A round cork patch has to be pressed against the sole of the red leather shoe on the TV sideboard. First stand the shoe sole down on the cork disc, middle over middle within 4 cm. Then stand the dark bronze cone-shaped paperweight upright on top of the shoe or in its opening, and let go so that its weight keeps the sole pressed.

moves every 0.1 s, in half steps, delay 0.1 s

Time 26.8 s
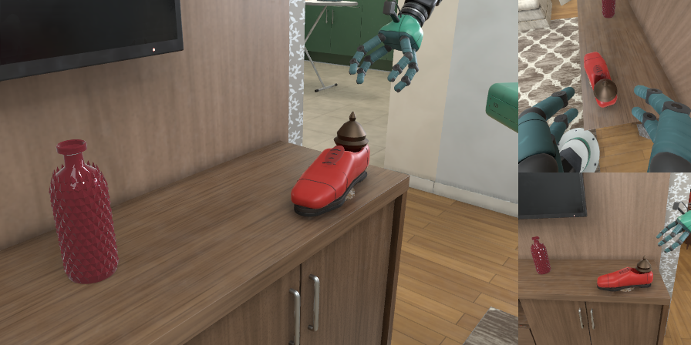C522 R561558520447572455436500577086t518449647i518551646m482551646r482449647e625446528

hold
hold
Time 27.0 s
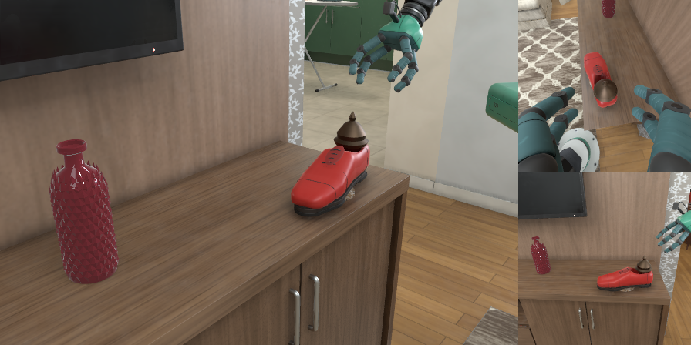C522 R560558520447572455436500577086t518449647i518551646m482551646r482449647e624446528

hold
hold
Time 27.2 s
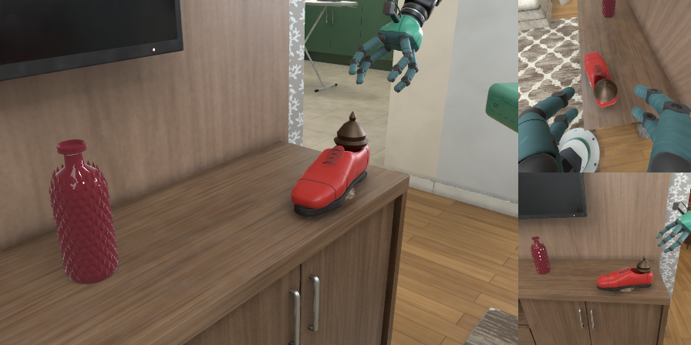C522 R560558520447572455436500576086t518449647i518551646m482551646r482449647e624447528

hold
hold
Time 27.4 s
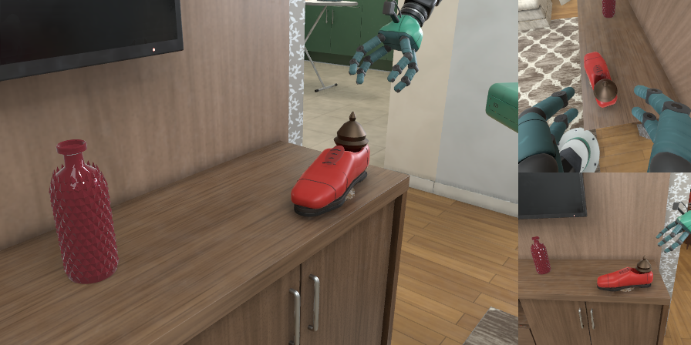C522 R560558520447572455436500576086t518449647i518551646m482551646r482449647e624447528

done
